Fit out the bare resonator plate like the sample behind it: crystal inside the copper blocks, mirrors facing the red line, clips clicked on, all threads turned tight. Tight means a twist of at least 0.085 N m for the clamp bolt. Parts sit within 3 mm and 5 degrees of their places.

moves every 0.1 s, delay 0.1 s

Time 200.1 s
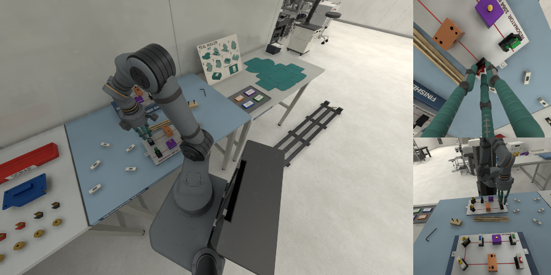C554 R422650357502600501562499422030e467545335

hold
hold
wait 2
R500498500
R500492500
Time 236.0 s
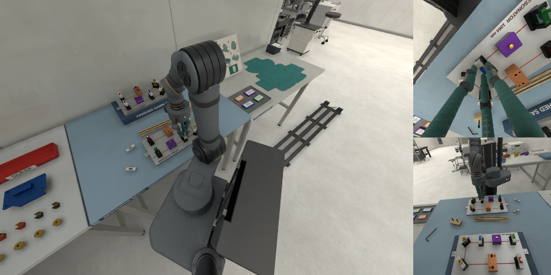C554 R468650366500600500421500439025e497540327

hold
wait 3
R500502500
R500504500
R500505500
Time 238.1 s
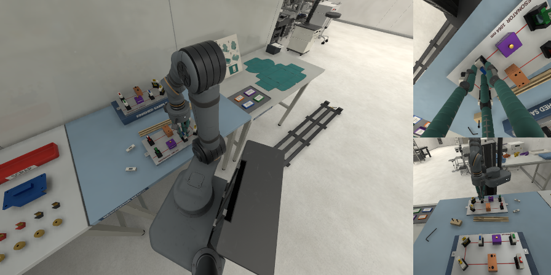C554 R468650366500600500421500439024e497540327

R500509500
R500511500
R500512501
R500513500
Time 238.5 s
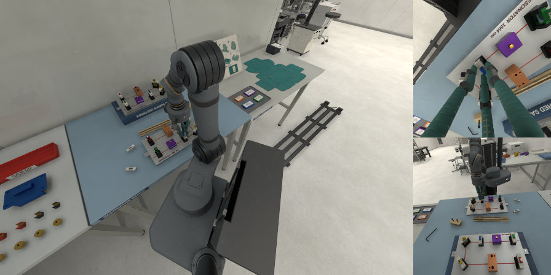C554 R468650366500600500421500439024e497540328

R500512500
R500510500
R500507500
R500504500
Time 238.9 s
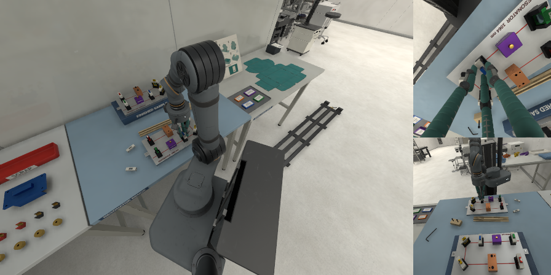C554 R468650366500600500421500439024e497540328

R500501500
hold
R500501500
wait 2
R500501500500500500510
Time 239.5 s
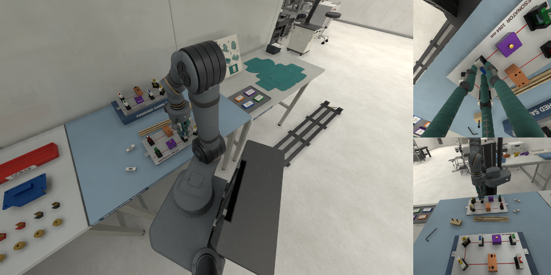C554 R468650366500600500421500439024e497540327

R500501500500500500508
hold
hold
R500498500
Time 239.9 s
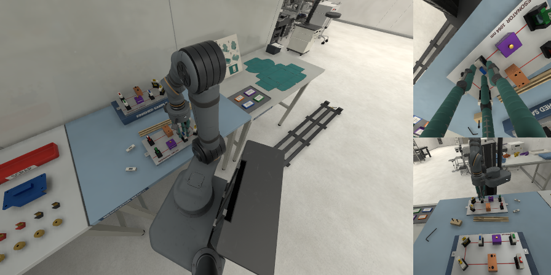C554 R468650366500600500421500439032e497540327

R500492500
R500488500
R500490500
R500494501
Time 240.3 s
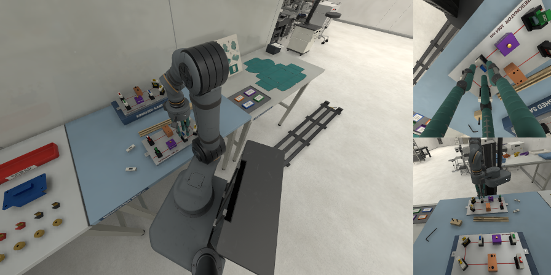C554 R468646366500600500421500439033e499540325

hold
hold
hold
R496499496500500500494
R492499493
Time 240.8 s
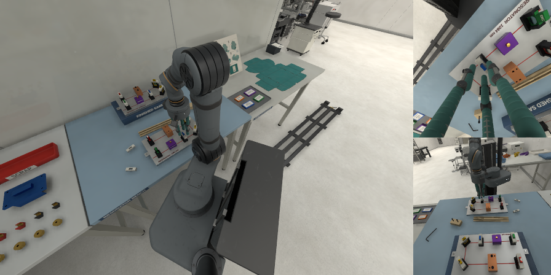C554 R468645366500600500421500439033e499540325

R492501494
R495504497
R498507499
R499507499
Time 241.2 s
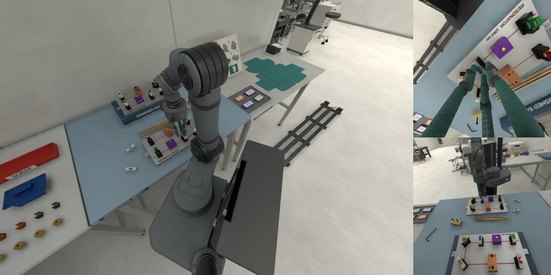C554 R466646363500600500421500439027e498540324

R499507499
R500507500
R500510500
R500512500
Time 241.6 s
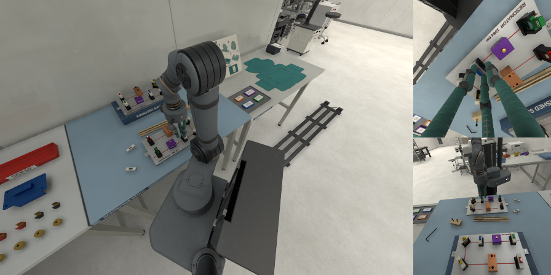C554 R465648364500600501421501439027e497540326

R500512500
hold
R500509500
R500506500
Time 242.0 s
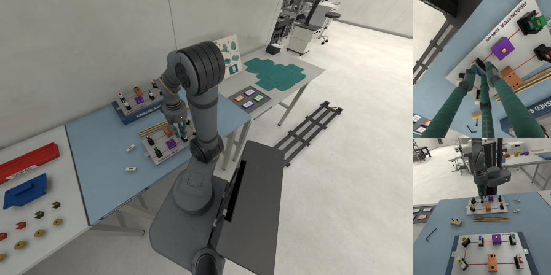C554 R465648364501600501421501439027e496540326

R500503500
R500500500
hold
hold
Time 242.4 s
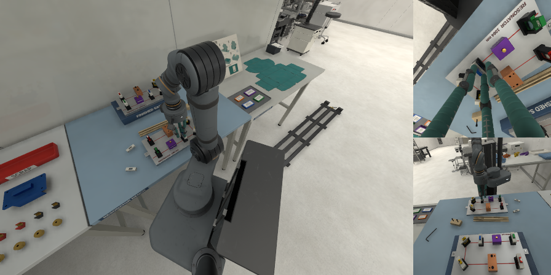C554 R465648363501600500421501439027e497540325

R500500500500500500514
hold
hold
hold
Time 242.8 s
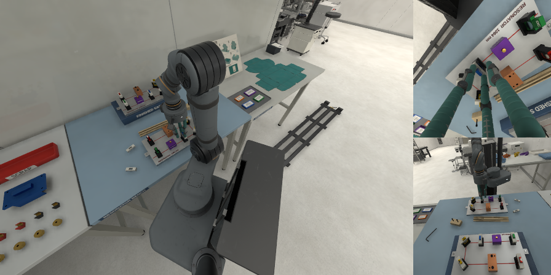C554 R465648363501600500421501439034e497540325

R500500500
R500495500
R499489499
R493487494500497500500
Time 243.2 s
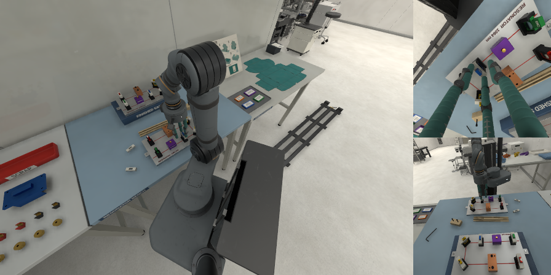C554 R465647363501600500421500439041e497540325

R484488489500493500500
R471490480500487500500
R460492472500482500500
R454495468499479500500
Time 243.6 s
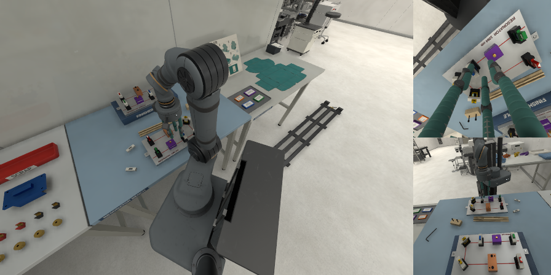C554 R458641358500600501428501430041e497540321

R450497466499478500500
R449500465499478500500
R449502464499478501500
R450505464499478501500
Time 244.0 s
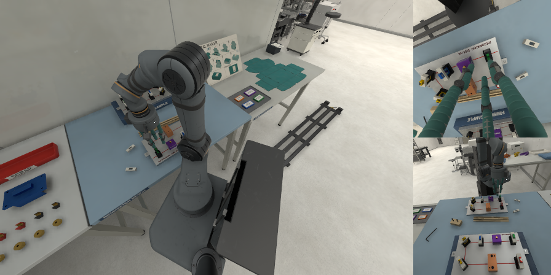C554 R437640343501600501455501411041e487540323

R451509465499478501500
R451515467499478501500
R455520470500480501500
R466524477500486501500
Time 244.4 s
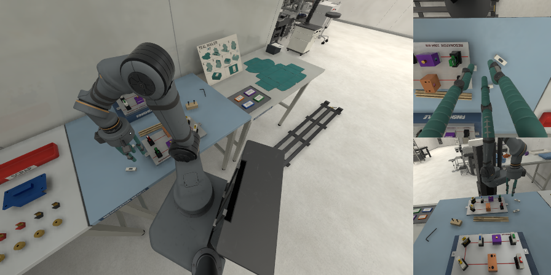C554 R415644327501600500487501401041e467541322

R479524486499491501500
R490518494
R497511499
R500505501
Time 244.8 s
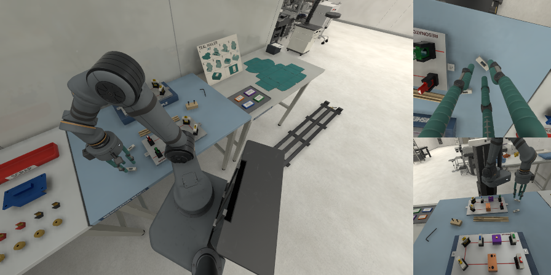C554 R405654320501600500503500400041e452543320

R500501501500500501500
hold
hold
hold
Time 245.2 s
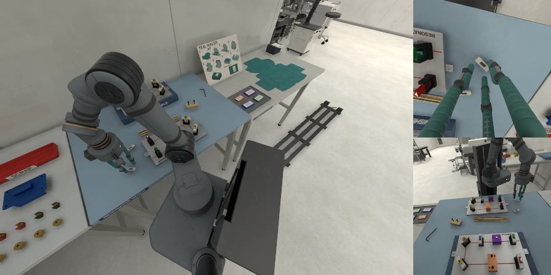C554 R405655320500600500503500400041e452544320

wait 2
R500505501e500505503
R501510501e498506503
R502514501e493504501
R500516501
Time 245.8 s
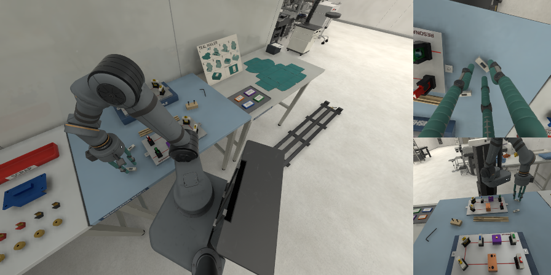C554 R405657320501600500503500400041e451545321

R499513500
R500507500
R500503500
hold
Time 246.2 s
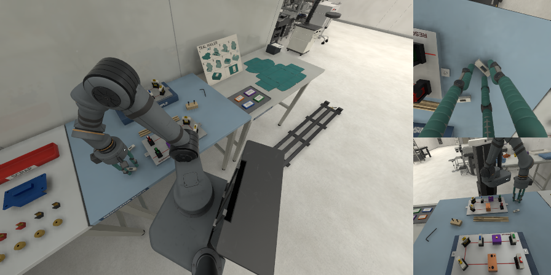C554 R405663320500600500503500400041e448547321

hold
hold
R500500500500500500476
hold
R500500500
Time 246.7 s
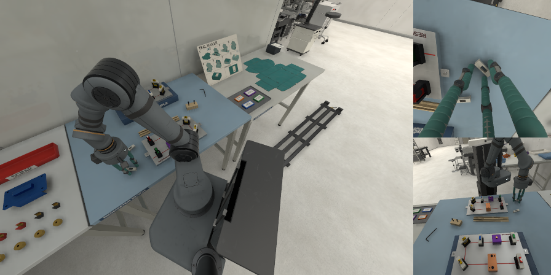C554 R405663320500600500503500400041e448547321

hold
hold
hold
hold
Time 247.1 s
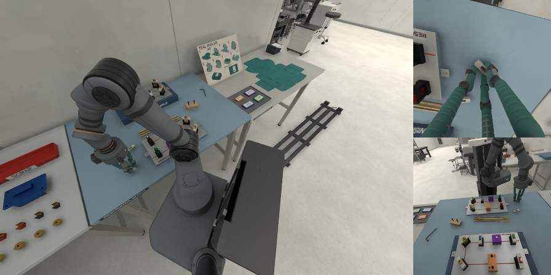C554 R405663320500600500503500400026e448547321

hold
R500499500
R500493501
R501484503500502500500
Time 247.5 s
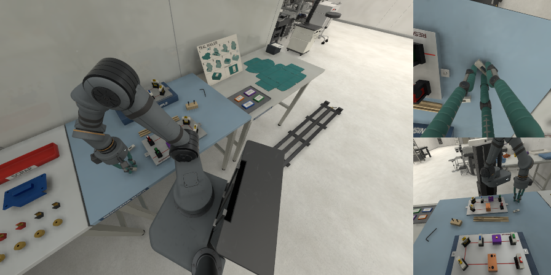C554 R405663320500600500503500400025e448547321

R505472511500507500500
R510463521500515500500
R517464536500525500500
R522470549500533500500
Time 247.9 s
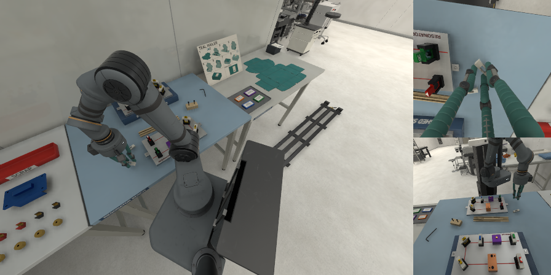C554 R407651325500600500491500400025e457543323

R525480555500537499500
R525488556500538499500
R522495549501533499500
R517501538501525499500
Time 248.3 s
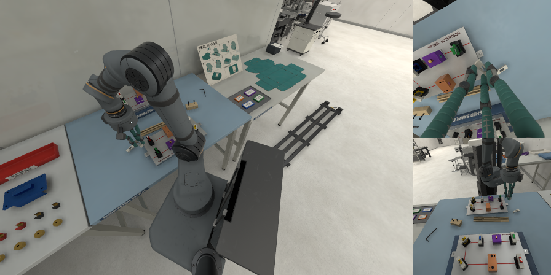C554 R417641348499600499441499419025e468542329

R510504523501516499500
R505505511501508500500
hold
R501500501
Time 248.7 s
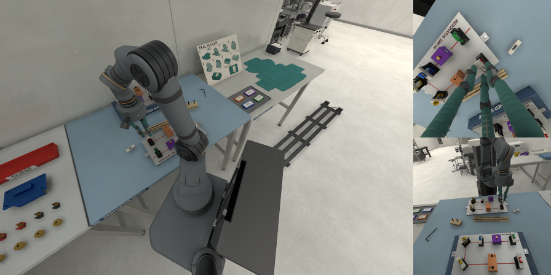C554 R422642359500600500422500437025e469542332

hold
hold
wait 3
R500501500
R500502499
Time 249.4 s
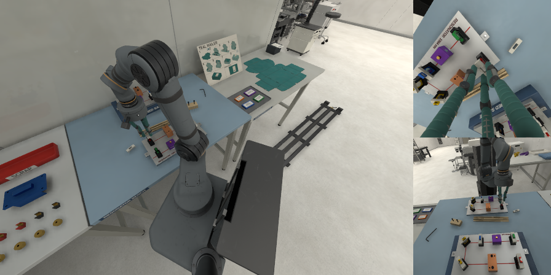C554 R422642360500600500422500437025e470542332

R500503499
R500504499
R500505499
R500505500
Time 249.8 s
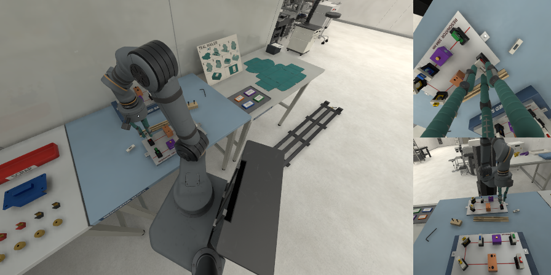C554 R422644359500600500422500437025e469542333

R500505500
R500505500
R500505500
R500505500
